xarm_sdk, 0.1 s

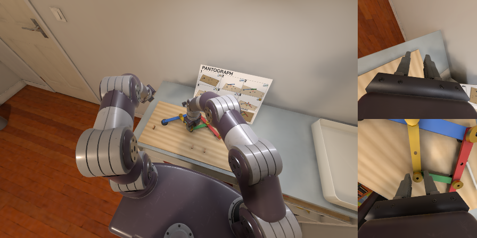R 454 98 56, 0 0 -100, 86 -50 0, 33. L 512 388 176, 56 24 -79, 77 -50 40, 36. Base. Head 19 57. Camera 9 25 837, 51 18 -84, 33 -95 0
right.set_servo_cartesian([454.3, 97.9, 56.2, 179.8, -0.1, 59.8])
right.set_gripper_position(302)
left.set_servo_cartesian([512.3, 387.7, 176.5, 153.4, -27.9, 70.2])
left.set_gripper_position(324)
base.move(0.0, 0.0, 0.0)
head.move(19.0, 57.1)

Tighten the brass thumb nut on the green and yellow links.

right.set_servo_cartesian([454.4, 97.7, 56.2, 179.9, 0.0, 59.8])
right.set_gripper_position(347)
left.set_servo_cartesian([512.4, 387.8, 176.4, 153.4, -27.9, 70.2])
base.move(0.1, 0.1, 0.0)
